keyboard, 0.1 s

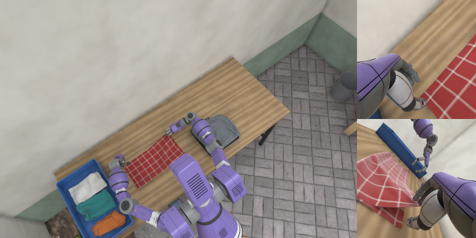R -143 1906 785, -46 89 -2, -75 -40 -53, 40, tips 15 20 124, 21 74 126, 4 74 125, -13 74 122. L -490 1910 556, 11 98 -16, 31 -18 -93, 38, tips 15 -20 124, 21 -73 125, 4 -73 125, -12 -74 122. Base. Camera 1983, -4 90 43, 100 5 0

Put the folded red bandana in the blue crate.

R> r6 s1 z3 L> r6 i1 z4
